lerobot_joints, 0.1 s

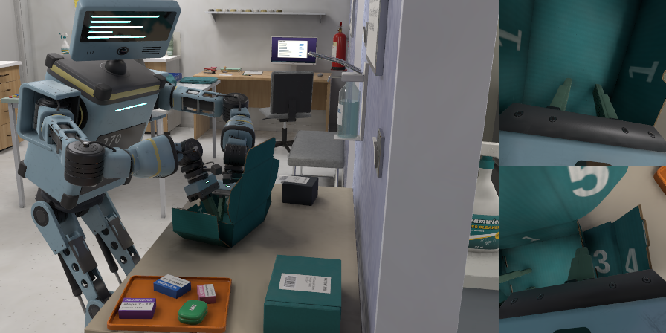R joints 101 37 -88 107 53 -79 72, 554 -150 86, 44 1 -90, 2 -100 0, 0. L joints 109 19 -107 87 92 -56 -23, 509 15 17, 1 -27 -96, -100 -1 0, 40. Torso joints 425. Base. Camera 1273 -1457 672, -41 87 -28, 91 43 1
{"right_j1.pos": 100.8, "right_j2.pos": 37.2, "right_j3.pos": -87.6, "right_j4.pos": 107.2, "right_j5.pos": 53.3, "right_j6.pos": -78.9, "right_j7.pos": 72.0, "right_grip.pos": 0, "left_j1.pos": 109.0, "left_j2.pos": 18.9, "left_j3.pos": -106.8, "left_j4.pos": 86.7, "left_j5.pos": 91.8, "left_j6.pos": -56.5, "left_j7.pos": -22.8, "left_grip.pos": 36, "t1.pos": 424.9, "forward.pos": 0.0, "left.pos": 0.0, "turn_left.pos": 0.0}

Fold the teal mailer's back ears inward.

{"right_j1.pos": 100.5, "right_j2.pos": 37.1, "right_j3.pos": -87.8, "right_j4.pos": 106.2, "right_j5.pos": 53.3, "right_j6.pos": -78.3, "right_j7.pos": 71.5, "right_grip.pos": 0, "left_j1.pos": 108.1, "left_j2.pos": 18.5, "left_j3.pos": -107.4, "left_j4.pos": 85.8, "left_j5.pos": 91.3, "left_j6.pos": -55.9, "left_j7.pos": -22.8, "left_grip.pos": 36, "t1.pos": 424.1, "forward.pos": 0.0, "left.pos": 0.1, "turn_left.pos": 0.0}
